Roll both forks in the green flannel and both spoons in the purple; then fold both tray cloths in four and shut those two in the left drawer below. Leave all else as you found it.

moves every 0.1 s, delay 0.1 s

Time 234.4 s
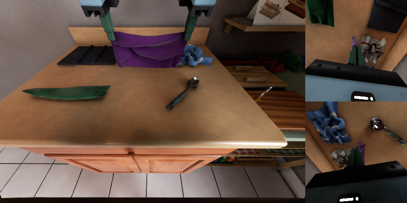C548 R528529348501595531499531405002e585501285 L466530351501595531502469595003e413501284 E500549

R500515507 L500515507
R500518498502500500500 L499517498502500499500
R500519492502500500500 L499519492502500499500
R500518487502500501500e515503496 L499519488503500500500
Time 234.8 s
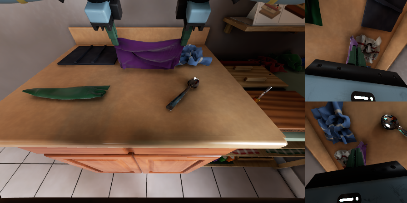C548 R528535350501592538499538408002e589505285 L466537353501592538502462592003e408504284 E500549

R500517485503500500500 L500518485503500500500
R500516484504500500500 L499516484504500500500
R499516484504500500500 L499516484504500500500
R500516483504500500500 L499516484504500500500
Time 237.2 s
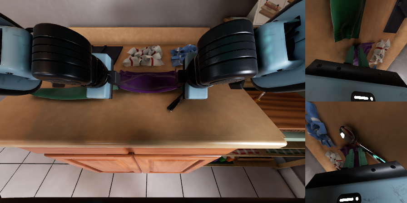C548 R527559323501577564499564423014e604510280 L466560326501577564501436577014e390512277 E500549

L500499500
R500499500
hold
hold
R500498498 L500498498
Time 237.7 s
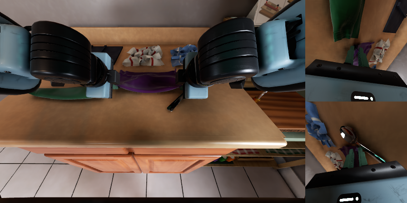C548 R527559323501577564499564423014e604509280 L466560326501577564501436577014e390512277 E500549

R500495496499500500500 L500496496500500500503
R499493495498500500500 L500493494
R498492495497500500500 L500492494
R496492494494500500500 L500491495496496499500
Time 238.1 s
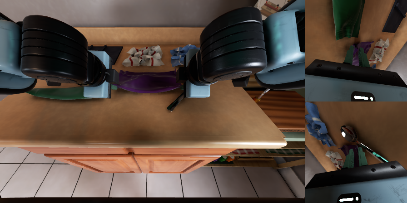C548 R527556321501578562499562422014e603508280 L466557324501577564501436577017e390510276 E500549

R494491494492500500497 L500491496492491499503e508502507
R493491496490500500497e493500504 L500490497490488498500e512501509
R492492497488500500500e491501505 L499491499489487498500e512494506
R491493497488500500500e489498505 L500490500489487498500e514491505
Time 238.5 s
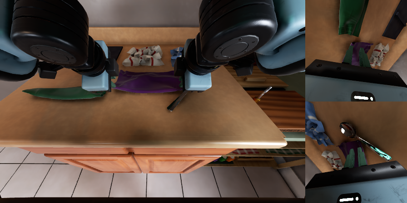C548 R524552319501587550499550413011e600507281 L466553322494585552487447584020e394509279 E500549

R490493497489500501500e489497504 L500490499489486498504
R490493497489500501500 L500490500489486498500
R492494496489500500497 L501492501489487498500
R493497496491500500500 L501493503492486497500
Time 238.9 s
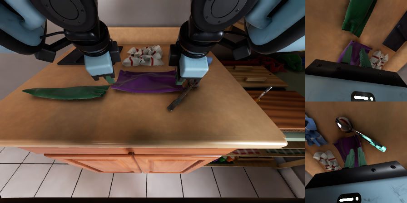C548 R520549317500594534499534406007e595506283 L466549322488593535468463587024e400507281 E500549

R494499496493500500500 L500495505495484496500
R494501497494500500500 L500497507496484496500
R495503497495500500500 L500499508497484496503
R496504496496500500500 L501500509498483496500
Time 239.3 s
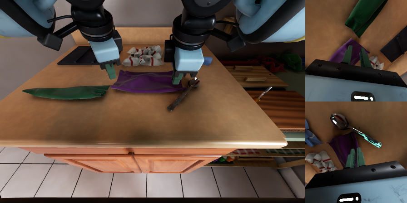C548 R517549316500597525499525403007e592506284 L466548325487596525446472579027e404506283 E500549

R496504496496500500504 L501500509498483496500e508498503
R496504496496500500504 L501499509497483495500e507497502
R496504496496500500497 L501498509497483495500
R495504496495500500500 L501500509497484496500
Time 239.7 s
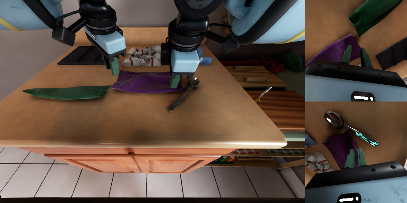C548 R516551314500598519499519402005e590507286 L466547329488598517425480563027e407506284 E500549

R495504496495500500500 L501500509498484496500
R496504496496500500500 L501499509498483495500
R496503495496500500497 L501499509498483495503
R496503495495500500500 L501499509497484496500
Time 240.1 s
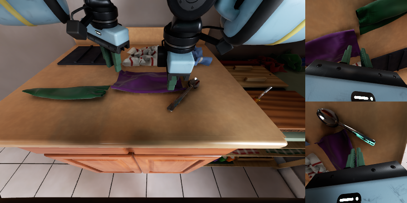C548 R514553312500599512499512401000e588508287 L466547333491599510411487543030e410507286 E500549

R496504496495500500500 L502499509497484496500
R496504496495500501500 L502499509498483495500
R495503496496500501500 L502499509498483495500
R495503496496500500500 L501499508497484496500e506498501
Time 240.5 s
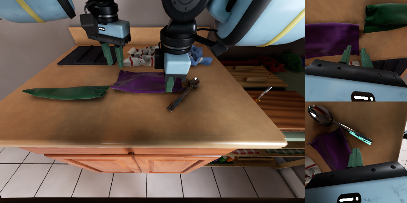C548 R512554310500600505499505400000e586510288 L467547337496600504402495520030e412508287 E500549

R496503497496500500500 L501499508497486496500e506500502
R498503498497500500500 L501499507499489497500e504501502
R498502498498500500500 L501500505499493498500e503500501
Le502498500
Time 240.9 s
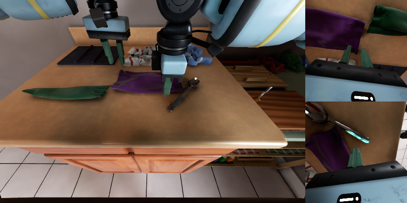C548 R511555309500600501499501400000e585511289 L467547340500600500400500503030e414508288 E500549

L500500500500499500500
L500500500
hold
hold
R501502499
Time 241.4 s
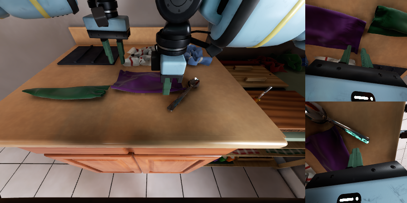C548 R510555309500600500498500400000e585511289 L467547340500600500400500502030e415508288 E500549

R502505497
R504507496
R504509496
R504510497e506502499
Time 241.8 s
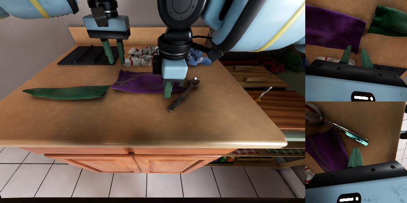C548 R512558307500600501498501400000e587512289 L467547340500600500400500502030e415508288 E500549

R503510497499500500500e504501499
R502508498
R501506499
R501503500
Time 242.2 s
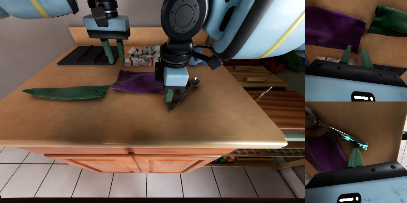C548 R513562306500600500499500400000e588513289 L467547340500600500400500502030e415508288 E500549

hold
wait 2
R502500499
R505500497
R507500495
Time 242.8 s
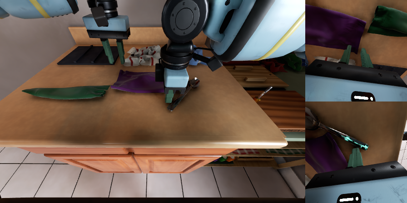C548 R513562306500600500498500400000e589514288 L467547340500600500400500502030e415508288 E500549

R509500494
R510500493
R511500493
R511500493
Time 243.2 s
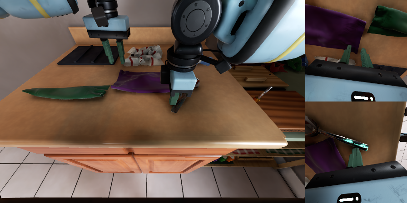C548 R517562303500600500499500400000e594514287 L467547340500600500400500502030e415508288 E500549

R511500493
R511500493
R512500494
R513500495500500499500
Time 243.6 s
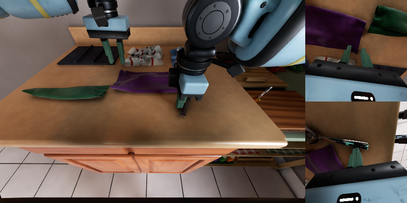C548 R522562301500600500498500400000e599514285 L467547340500600500400500502030e415508288 E500549

R513500495
R512500495
R512500496
R513500496e513498492
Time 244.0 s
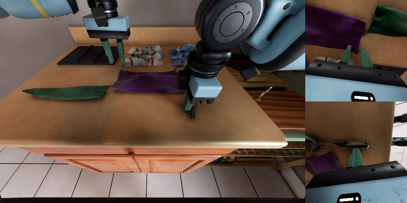C548 R528562298500600500498500400000e604515282 L467547340500600500400500502030e415508288 E500549

R513500497
R512500498
R511501499
R509500499
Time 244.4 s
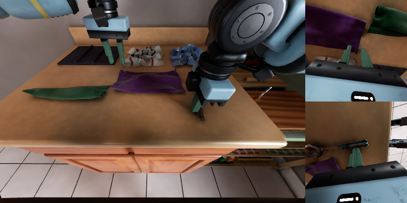C548 R533562297501600500498500400000e608515279 L467547340500600500400500502030e415508288 E500549

R507500499
hold
hold
hold
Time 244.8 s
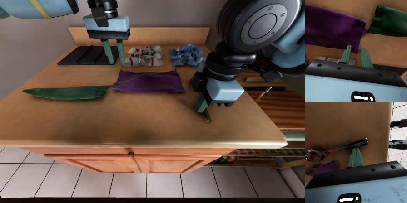C548 R536562297500600500498500400000e610516278 L467547340500600500400500502030e415508288 E500549

R498494502 L500501502
R497488504500500501509 L500503503
R495484507 L500504505
R494483510500502500510 L500504506
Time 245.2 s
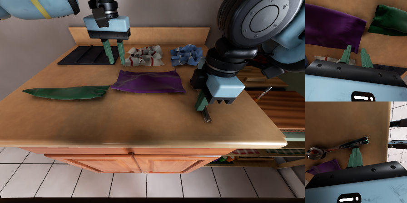C548 R535559298500600500498500400006e609514279 L467548341500600500400500502030e415508288 E500549

R494485512500507500500 L500504505
R495489514501513500500 L500504504
R495493515501516500500 L500503504
R496495516500518500504e492493502 L500503504
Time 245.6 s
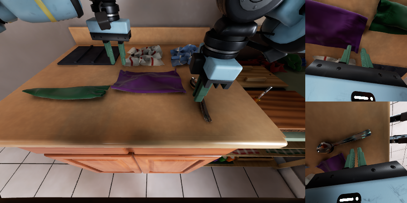C548 R532553304500600501485501401010e604511280 L467549343500600500400500502030e416509289 E500549

R497497516500518500500e492494502 L500503504
R497498516500518500500e492494502 L500502503
R497498517500518500500 L500502503
R496497517501518500504 L500502503
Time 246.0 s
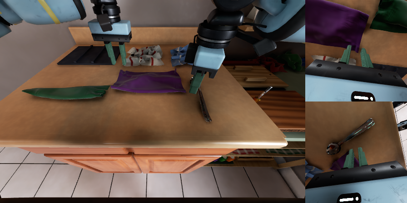C548 R531552311500600500459500409014e601509281 L467550345500600500400500502030e417510289 E500549

R496498516501518500500 L500502503
R497498516500518500500 L500501503
R497498517500518500500 L500502503
R497498517500517500504 L500502503
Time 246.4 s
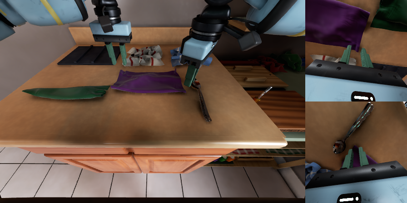C548 R529551318500600500436500423018e597508283 L467551346500600500400500502030e418511290 E500549

R497498516500517500500 L500502503
R497498516500518500500e490495502 L500502503
R496498517501518500500 L501502503
R496497517501518500504 L500502503500500499500
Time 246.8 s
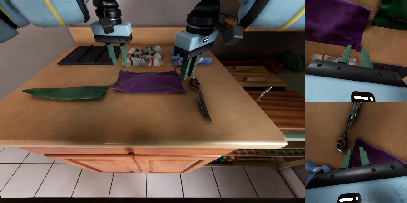C548 R528550325500600500418500443022e592506285 L467552347500600500400500502030e419511290 E500549

R497498517500518500500 L500502503
R497500518500518500500 L500502503
R497502519500517500500 L500503503
R497503521501517500504 L500504504500500500503
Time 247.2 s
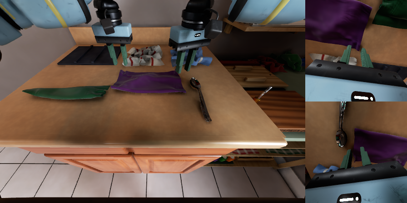C548 R526549333500600500405500467026e586507287 L467553349500600500400500502030e419512291 E500549

R497506524501515500500 L500506505
R498509526500514500500e481503506 L500506505
R498511526500513500500 L500506505
R498510524501512500503 L500506504
